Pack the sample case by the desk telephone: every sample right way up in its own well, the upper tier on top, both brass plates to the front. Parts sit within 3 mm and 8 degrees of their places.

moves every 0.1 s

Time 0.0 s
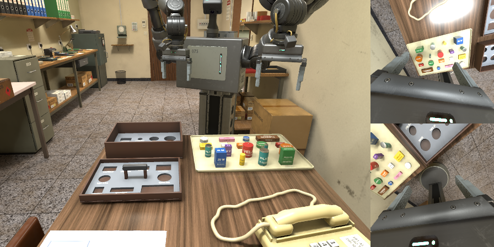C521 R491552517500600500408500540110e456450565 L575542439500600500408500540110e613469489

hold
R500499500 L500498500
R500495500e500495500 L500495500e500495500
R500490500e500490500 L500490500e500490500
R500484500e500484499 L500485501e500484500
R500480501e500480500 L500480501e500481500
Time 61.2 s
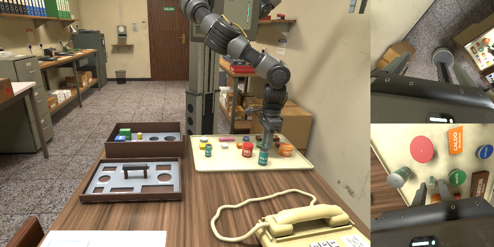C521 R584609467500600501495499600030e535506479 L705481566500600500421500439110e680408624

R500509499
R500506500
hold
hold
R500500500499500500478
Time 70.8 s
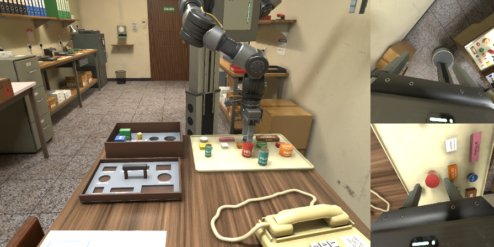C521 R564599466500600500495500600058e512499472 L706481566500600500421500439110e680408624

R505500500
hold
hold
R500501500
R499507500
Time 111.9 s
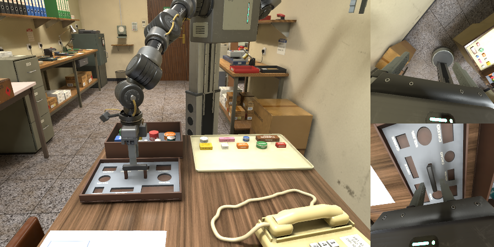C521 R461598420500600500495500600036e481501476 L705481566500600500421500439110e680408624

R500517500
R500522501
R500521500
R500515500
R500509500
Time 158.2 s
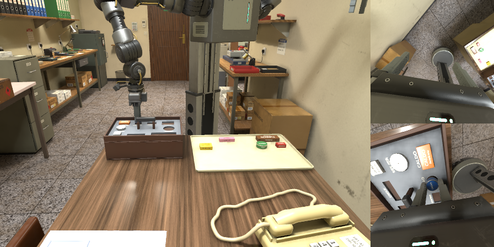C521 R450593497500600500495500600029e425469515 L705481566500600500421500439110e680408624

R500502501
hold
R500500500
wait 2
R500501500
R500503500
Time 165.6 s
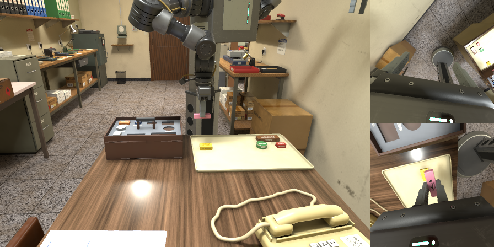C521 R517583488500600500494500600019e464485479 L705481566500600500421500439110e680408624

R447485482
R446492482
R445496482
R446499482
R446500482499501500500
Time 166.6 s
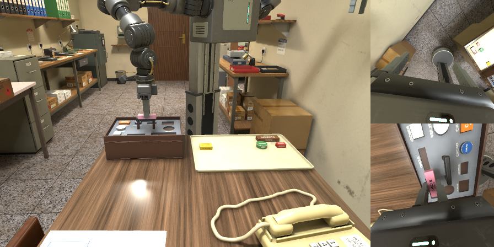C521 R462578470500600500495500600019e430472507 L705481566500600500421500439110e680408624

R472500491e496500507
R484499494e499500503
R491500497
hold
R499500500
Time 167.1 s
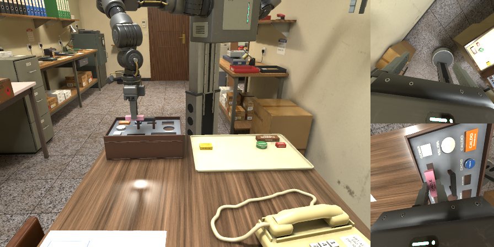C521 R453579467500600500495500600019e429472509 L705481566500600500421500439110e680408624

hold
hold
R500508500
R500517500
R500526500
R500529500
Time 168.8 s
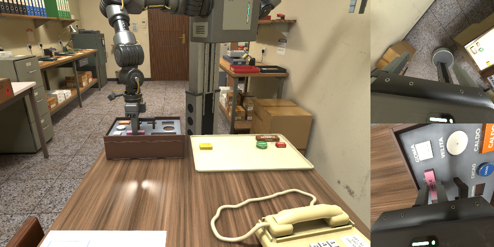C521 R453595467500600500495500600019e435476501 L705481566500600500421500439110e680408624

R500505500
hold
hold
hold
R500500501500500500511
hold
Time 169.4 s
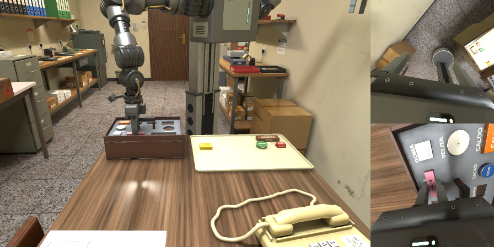C521 R453596467500600500495500600026e436477500 L705481566500600500421500439110e680408624

hold
hold
R501495500
R503486500
R513479501
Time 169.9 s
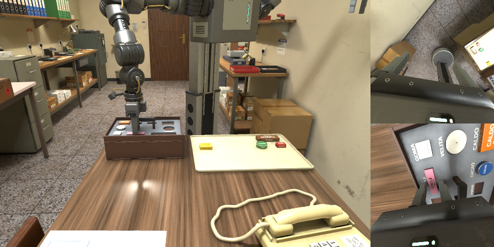C521 R454593467500600500495500600030e435476502 L705481566500600500421500439110e680408624

R531479504
R547485506500500500508
R555492507
R557497507
R558501507
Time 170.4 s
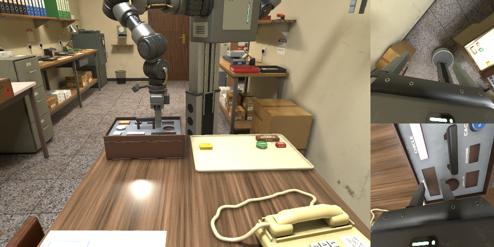C521 R476587470500600499495501600038e439477497 L705481566500600500421500439110e680408624

R556503507e531510472
R556504507e537510470
R556505507
R557508508
R555509508
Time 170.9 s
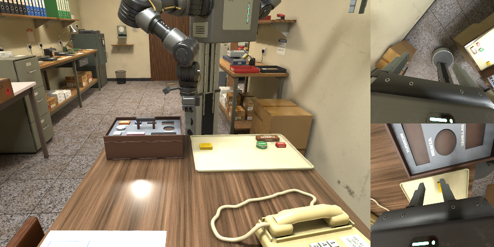C521 R507590473500600499495501600038e457483483 L705481566500600500421500439110e680408624

R555510507
R556511507
R555511507
R556511507500499500500
R555511507
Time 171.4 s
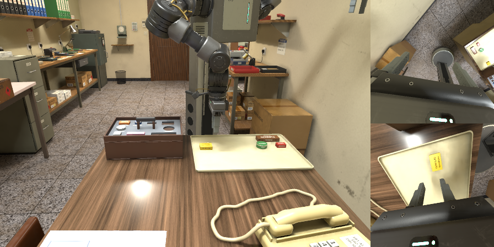C521 R536596477500600500494500600038e483491473 L705481566500600500421500439110e680408624

R556511508e557513492
R555510508e556512496
R556510507e556512500
R555511508e555513504
R556511507
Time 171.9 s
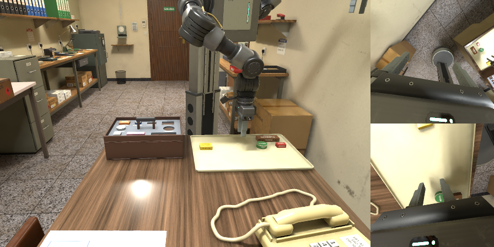C521 R564602480500600500494500600038e511498472 L705481566500600500421500439110e680408624

R555511507
R556510507
R555510507
R555511507
R554511507
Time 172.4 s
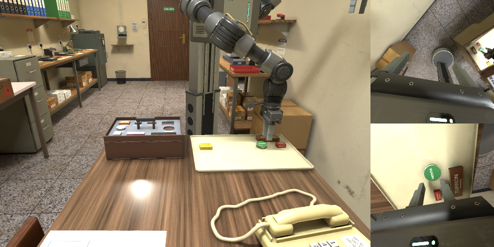C521 R593607484500600500494500600038e539504479 L705481566500600500421500439110e680408624

R548509506
R536506505
R523504503
R511502501
R506501500
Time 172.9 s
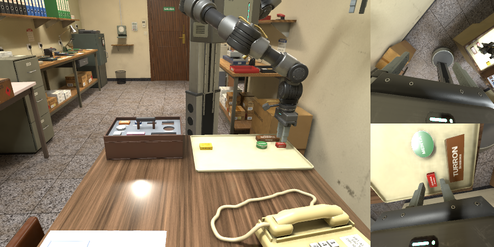C521 R607610486500600500494500600038e556507489 L705481566500600500421500439110e680408624

hold
hold
hold
R500506500
R499513500
R499515501
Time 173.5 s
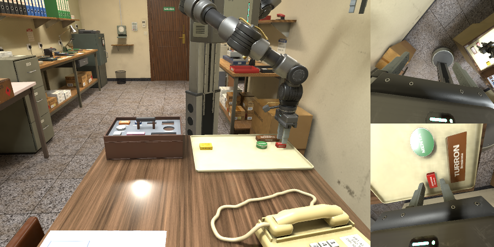C521 R607613486500600500494500600038e557509491 L705481566500600500421500439110e680408624

R500511500
R500507500
R499505500
hold
hold
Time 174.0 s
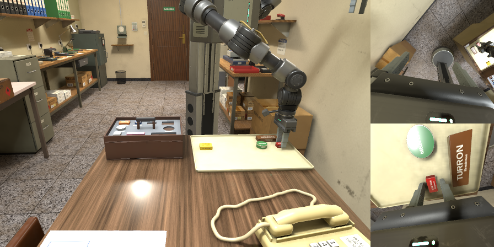C521 R607616486500600500494500600038e558511493 L705481566500600500421500439110e680408624

hold
R500500500500500500475
hold
hold
hold
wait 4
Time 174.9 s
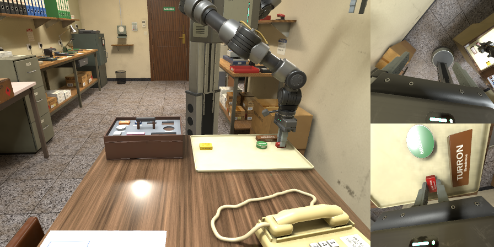C521 R607616486500600500494500600021e558511493 L705481566500600500421500439110e680408624

R498489500
R493479501
R478473501
R462474503
R449477504
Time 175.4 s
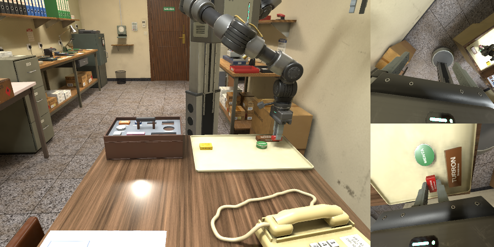C521 R599607486500600499494501600021e547505483 L706481566500600500421500439110e680408624

R445481505
R443485505
R443487505
R443488505
R444488505
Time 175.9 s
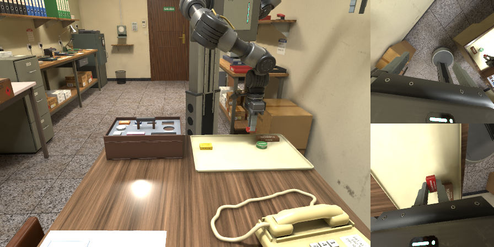C521 R571599489500600499494501600021e520500473 L705481566500600500421500439110e680408624

R444487505
R444487505e448486495
R444487505e448485498
R445487504
R444487505
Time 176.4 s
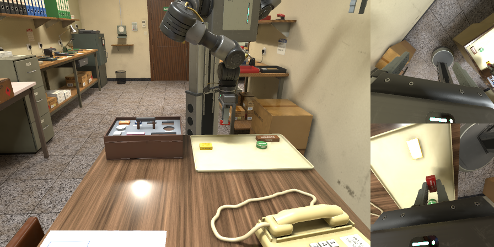C521 R542592491500600499494501600021e492493471 L705481566500600500421500439110e680408624

R445487505
R443488505
R444488505
R444487505
R444487505
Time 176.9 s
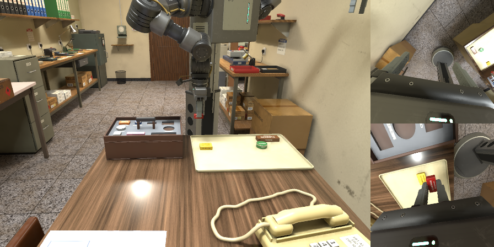C521 R514585494500600499494501600021e462486480 L705481566500600500421500439110e680408624

R444487505
R444488505
R444489505
R443491505
R444494505
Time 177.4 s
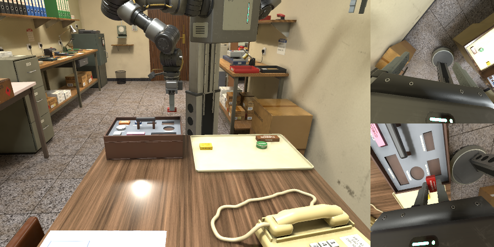C521 R488580496500600500494500600021e434475502 L705481566500600500421500439110e680408624

R447496504500501500500
R457498503e476486536
R471499503e484493526
R484500501
R492500500
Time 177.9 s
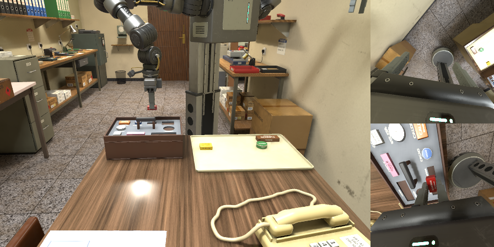C521 R465579498500600500495500600021e423468518 L705481566500600500421500439110e680408624

R496500500
hold
hold
hold
R501508500
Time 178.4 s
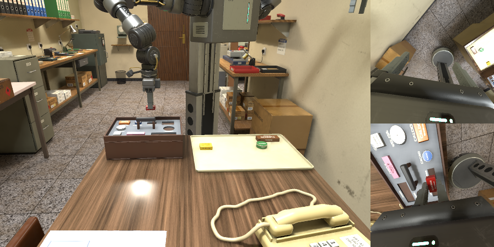C521 R464579498500600500495500600021e423468519 L705481566500600500421500439110e680408624

R501517500
R501527499
R500530499
R500525500
R500517500
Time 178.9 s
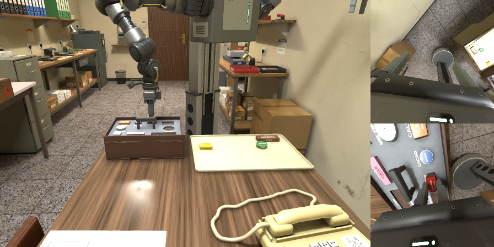C521 R465592498500600500495500600021e428472511 L705481566500600500421500439110e680408624

R500510501
R500506501
hold
hold
hold
R500501499
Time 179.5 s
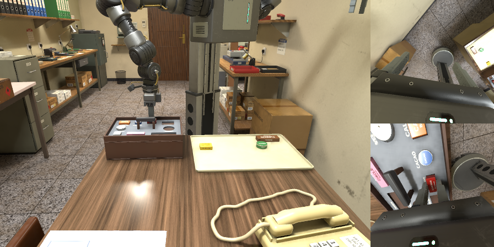C521 R465594498500600500495500600021e429473509 L705481566500600500421500439110e680408624

R500503500
R500505500
R500506500
R500505500
hold
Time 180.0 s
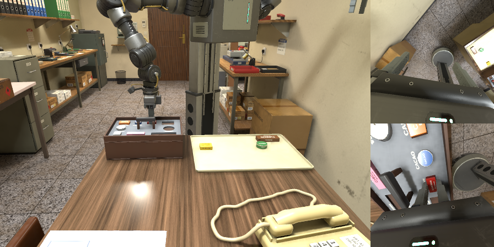C521 R465596498500600500495500600021e431474507 L705481566500600500421500439110e680408624

hold
hold
R500500500500499500511
hold
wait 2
R501494500
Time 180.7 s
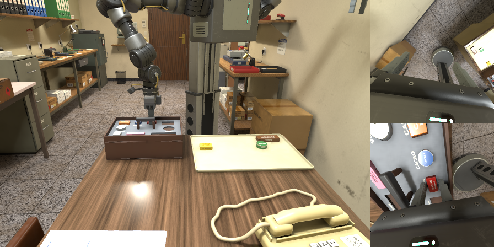C521 R465596498500600500494500600032e431474507 L705481566500600500421500439110e680408624

R503484501
R515478501
R534480501
R549486501500500500520
R556493501
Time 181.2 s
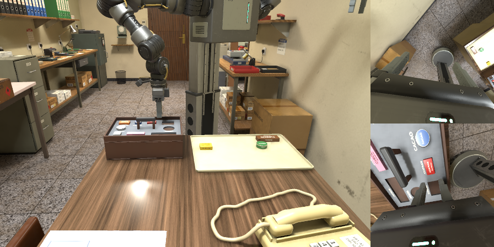C521 R476588498500600499494501600032e432474505 L705481566500600500421500439110e680408624

R559498501
R558502501
R558504502
R557505503
R556507503
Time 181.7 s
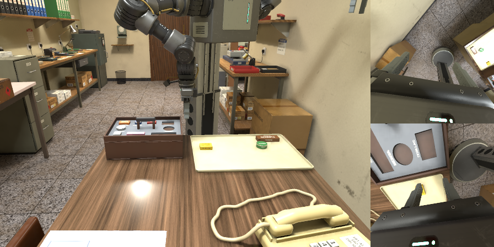C521 R503588499500600500494500600052e456485484 L705481566500600500421500439110e680408624

R557510502
R556512502
R556513501e565516481
R555513502
R555513502
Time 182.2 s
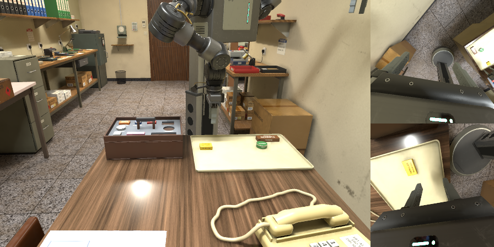C521 R535595499500600500494500600052e489495473 L705481566500600500421500439110e680408624

R555513503
R556513502
R556513502
R556514502
R555513501
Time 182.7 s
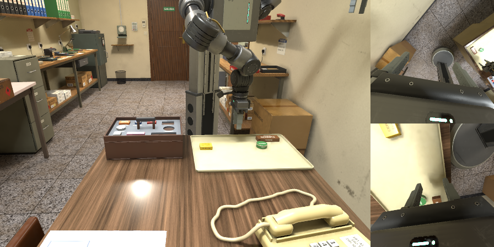C521 R563602500500600500494500600052e517503474 L705481566500600500421500439110e680408624

R556513502
R555513502
R554513502
R546511501
R535508501
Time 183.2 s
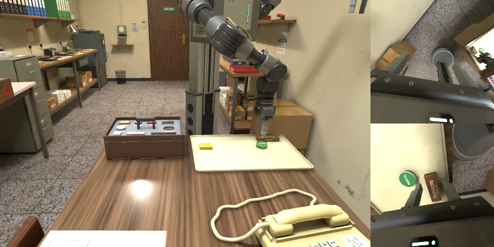C521 R591609501500600500494500600052e542508482 L705481566500600500421500439110e680408624

R522505501
R512503500
R505501500
hold
hold
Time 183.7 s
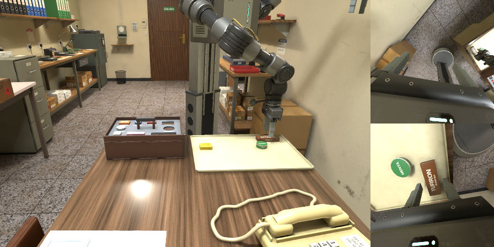C521 R597610501500600500494500600052e548509486 L705481566500600500421500439110e680408624

hold
R500506500
R500512499
R499514500
R499511500
R500508500
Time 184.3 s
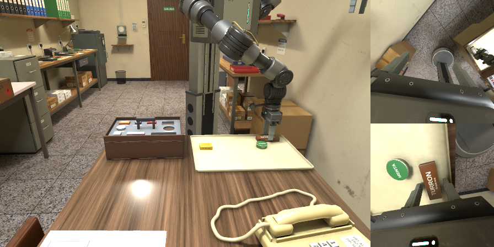C521 R597615501500600500494500600052e548512487 L705481566500600500421500439110e680408624

R500505500
hold
hold
R500500500500500500475
hold
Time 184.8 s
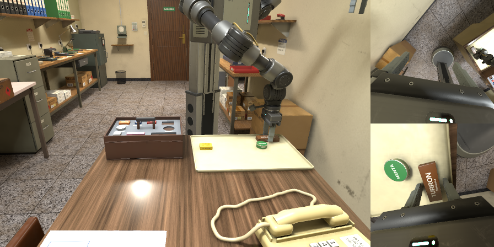C521 R597616501500600500494500600047e548513488 L705481566500600500421500439110e680408624

hold
hold
hold
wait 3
R498489499
R493478498e494484488
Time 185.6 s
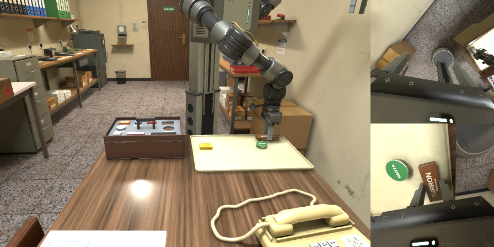C521 R597614501500600500494500600035e548512487 L705481566500600500421500439110e680408624

R479471494
R463472490
R452475486
R447479485
R446482484
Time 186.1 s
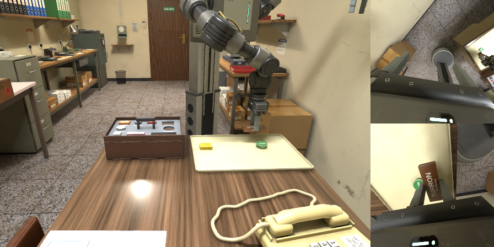C521 R576601495501600499494501600035e530502476 L705481566500600500421500439110e680408624

R445483484
R446484485
R445484485
R445484485
R446484485
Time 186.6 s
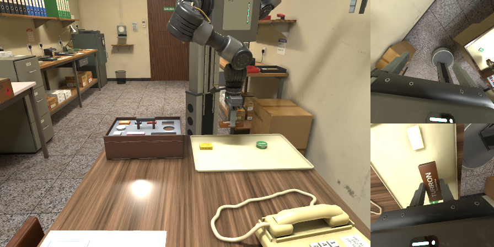C521 R548593488500600500494500600035e501494471 L705481566500600500421500439110e680408624

R445484484e443480504
R445484484e443479508
R447484485e444480512
R447484485e444483517
R446485485e446484521
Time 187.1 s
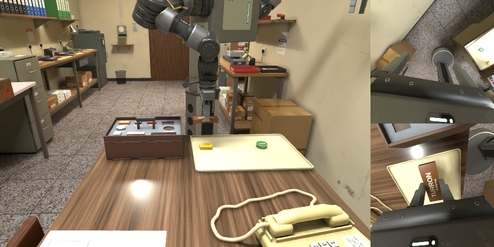C521 R523585480500600500494500600035e471484476 L705481566500600500421500439110e680408624

R445485485e449483524
R445487485
R446489484
R445492484
R448495485
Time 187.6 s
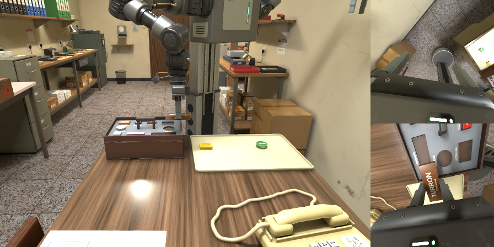C521 R492579472500600500494500600035e447477490 L705481566500600500421500439110e680408624

R457497488
R471498492
R484499495
R491500497
hold
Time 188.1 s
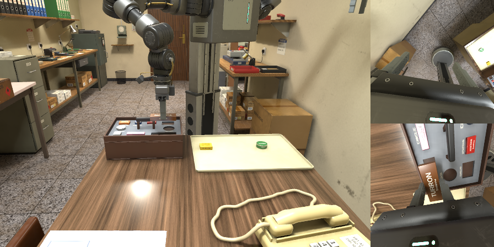C521 R481579468500600500494500600035e439475497 L705481566500600500421500439110e680408624

hold
hold
R500508500
R500517500
R500526500
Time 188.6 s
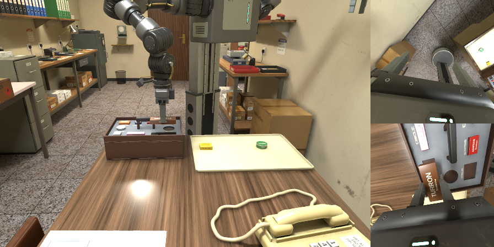C521 R480583469500600500494500600035e440476496 L705481566500600500421500439110e680408624

R500529500500501500500
R500526500
R500517500
R500510501
R500505501
